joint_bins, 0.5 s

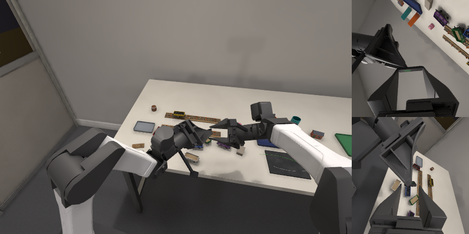R joints 19 38 71 34 46 103, 524 16 221, 18 80 -57, 88 13 46, 44. L joints 24 18 131 -60 84 50, 515 43 208, 87 -50 2, 34 55 -76, 61. Camera 35 23 714, 72 20 -66, 27 -96 0

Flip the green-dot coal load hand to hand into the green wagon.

129 128 128 127 128 129 149 128 128 128 128 128 128 194
